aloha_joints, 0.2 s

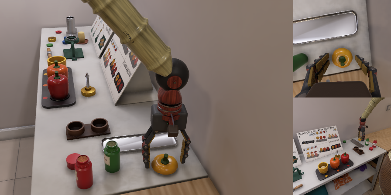R joints 9 41 25 73 0 41 -92, 702 -109 27, 1 0 -100, 99 -13 1, 94. Torso joints 297. Camera 478 -724 630, 22 83 -52, 97 -23 4
[0.163, 0.714, 0.431, 1.274, 0.004, 0.710, -1.607, 0.71, 0.297]

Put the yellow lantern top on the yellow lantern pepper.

[0.164, 0.723, 0.432, 1.269, 0.003, 0.709, -1.607, 0.64, 0.297]
